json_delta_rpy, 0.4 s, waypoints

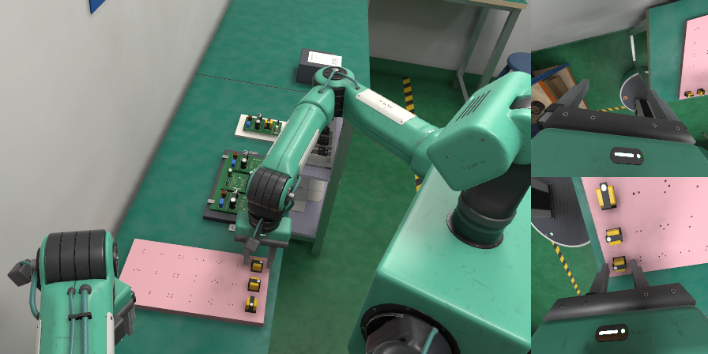R 404 -47 43, 0 0 -100, 91 41 0, 39. L 440 376 223, 0 0 -100, 0 -100 0, 110. Camera 109 632 915, 31 -69 -65, -86 -49 11

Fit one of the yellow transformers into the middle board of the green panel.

{"right": {"position": {"x": 0.0, "y": 0.7, "z": -11.1}}, "left": {"position": {"x": 0.1, "y": 0.0, "z": -0.1}, "rotation": {"roll": 0.1, "pitch": -0.1, "yaw": 0.0}}}
